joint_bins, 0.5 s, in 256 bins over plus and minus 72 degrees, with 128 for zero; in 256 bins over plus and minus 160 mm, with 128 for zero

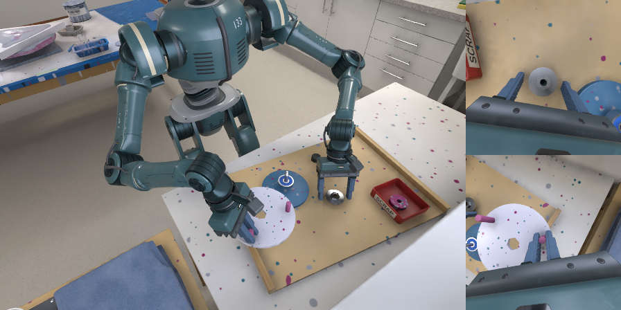R joints 46 32 -31 95 -128 93 -2, 561 -197 153, 34 25 -91, 58 -82 -1, 12. L joints 59 36 -77 91 -124 62 24, 541 124 31, 34 -22 -91, -54 -84 0, 74. Torso joints 395. Base. Camera 809 -357 722, -62 33 -72, 52 85 -6

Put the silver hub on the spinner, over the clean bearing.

128 128 128 128 128 128 128 0 128 128 128 128 128 128 128 103 128 128 128 128
